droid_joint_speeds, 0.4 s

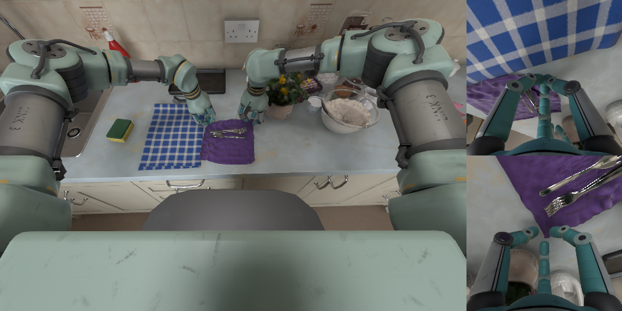R joints 94 17 -114 84 113 -78 57, 561 -74 967, 9 0 -100, 84 54 8, 22, tips 0 -19 147, 16 10 147, -16 10 147. L joints 91 24 -116 79 -95 61 50, 581 103 934, 6 -22 -97, 96 28 0, 0, tips 0 5 148, 7 -4 147, -6 -2 148. Torso joints 468. Base. Head 0 60. Camera 95 0 1486, 50 0 -87, 0 -100 0

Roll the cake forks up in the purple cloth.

[-0.02, -0.04, -0.04, -0.12, 0.00, 0.06, 0.33, 0.85, 0.000, 0.000, 0.000, 0.000, 0.000, 0.000, 0.000, 0.000, 0.000, 0.02, -0.03, -0.03, 0.00, -0.04, 0.02, 0.01, 0.60, 0.000, 0.000, 0.000, 0.000, 0.000, 0.000, 0.000, 0.000, 0.000, 0.000, 0.000, 0.000, 0.000, 0.00, 0.00]
